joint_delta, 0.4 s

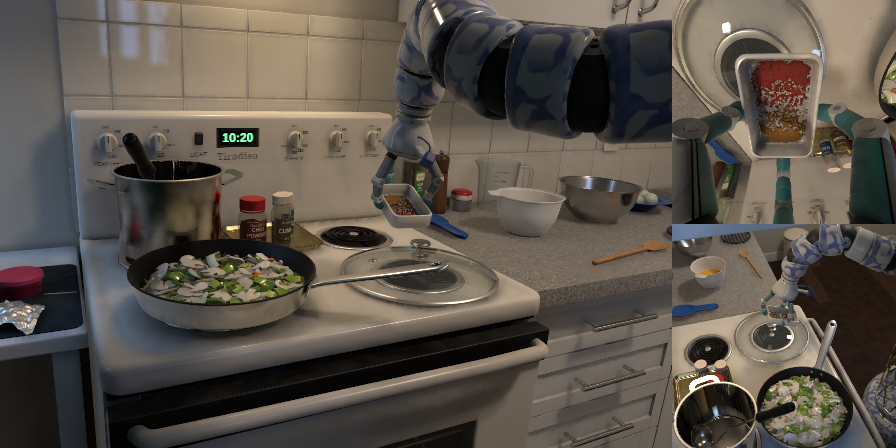R joints 62 7 -36 24 -71 -32 -74, 609 -607 169, 16 -23 -96, 98 10 14, 77, tips 0 -53 147, 40 22 146, -35 19 146. Torso joints 838. Camera 384 403 402, 31 -91 -28, -94 -33 5

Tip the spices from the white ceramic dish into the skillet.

R373484496497472570616485t500514499i483487496m513491497 T501
